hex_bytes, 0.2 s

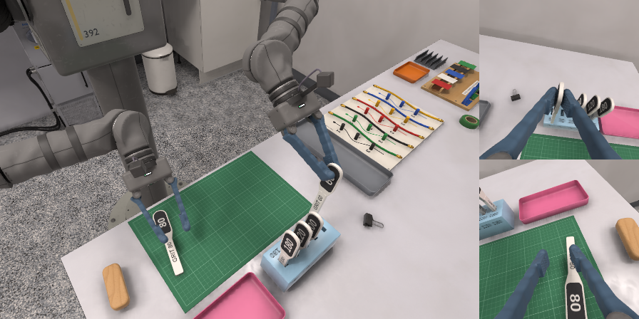R -119 585 305, 44 64 -63, -85 6 -53, 38. L 200 420 354, 53 55 -64, -77 -1 -64, 7. Camera 650, 4 74 67, 100 -5 0

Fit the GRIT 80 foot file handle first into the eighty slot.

7F386483975E7DF817B218387FF8AE80B80C808FFF
